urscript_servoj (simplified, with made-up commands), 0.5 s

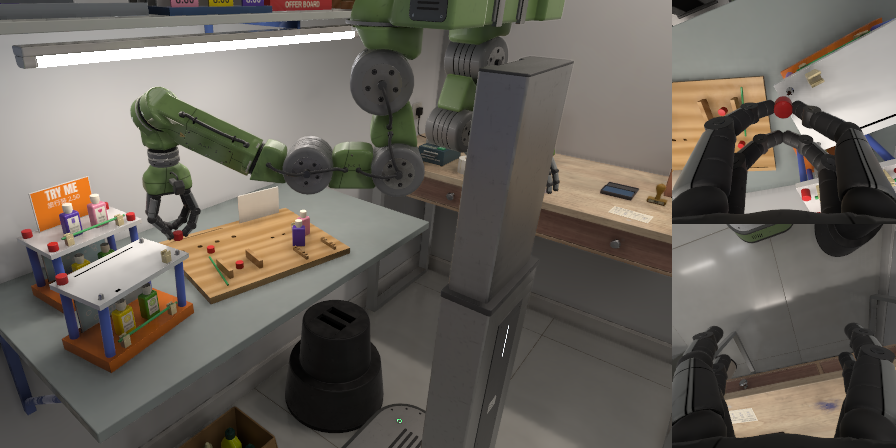R joints 100 -20 76 55 124 143 37, 9 -591 127, 0 0 -100, 97 -24 0, 126, tips 18 -74 147, 18 74 147, -18 74 147, -18 -74 147. L joints 37 -14 90 39 115 154 -30, 420 448 203, 0 -1 -100, 31 95 -1, 14, tips 18 14 146, 18 -16 146, -18 -6 143, -18 5 143. Torso joints 843. Base. Camera -438 958 677, 57 -70 -44, -77 -64 2
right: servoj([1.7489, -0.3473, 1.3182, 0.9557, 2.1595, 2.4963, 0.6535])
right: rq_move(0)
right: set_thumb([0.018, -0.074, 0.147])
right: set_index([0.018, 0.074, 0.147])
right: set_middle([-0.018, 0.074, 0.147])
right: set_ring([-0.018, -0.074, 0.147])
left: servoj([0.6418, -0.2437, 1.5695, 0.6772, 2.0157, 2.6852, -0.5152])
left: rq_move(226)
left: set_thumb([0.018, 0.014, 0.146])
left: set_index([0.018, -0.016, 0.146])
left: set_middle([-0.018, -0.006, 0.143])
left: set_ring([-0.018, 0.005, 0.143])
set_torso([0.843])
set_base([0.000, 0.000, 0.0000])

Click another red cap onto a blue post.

right: servoj([1.7488, -0.3484, 1.3186, 0.9569, 2.1593, 2.4960, 0.6537])
left: servoj([0.6643, -0.2449, 1.5201, 0.7169, 2.0480, 2.6400, -0.5106])
left: rq_move(255)
left: set_thumb([0.018, 0.000, 0.140])
left: set_index([0.018, 0.005, 0.137])
left: set_middle([-0.018, 0.004, 0.138])
left: set_ring([-0.018, -0.005, 0.138])
set_base([0.000, 0.000, 0.0001])
